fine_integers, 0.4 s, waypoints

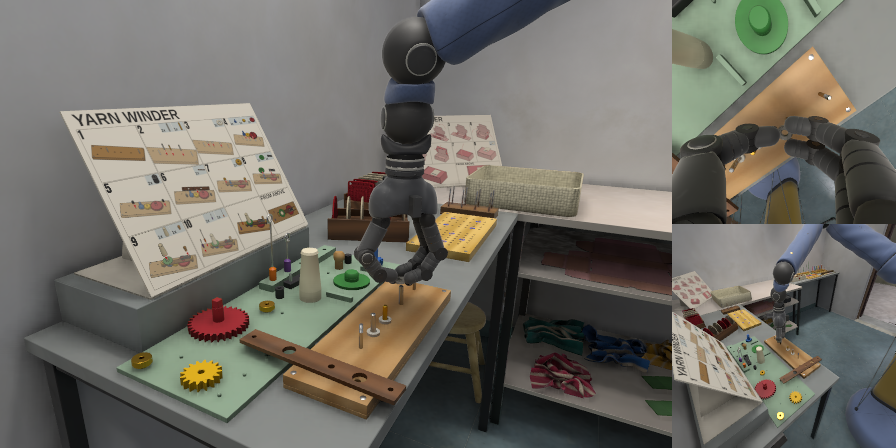R 493 -687 66, 0 0 -100, -76 -64 0, 5, tips 0 -17 159, 15 10 160, -15 12 161. Base. Camera 320 -13 373, 38 -88 -29, -92 -39 0
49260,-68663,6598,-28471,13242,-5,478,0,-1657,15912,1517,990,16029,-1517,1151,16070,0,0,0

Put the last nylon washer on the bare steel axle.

49239,-68568,6159,-28423,13235,91,0,0,-1302,15743,1517,685,15883,-1517,894,15974,-9,16,-2
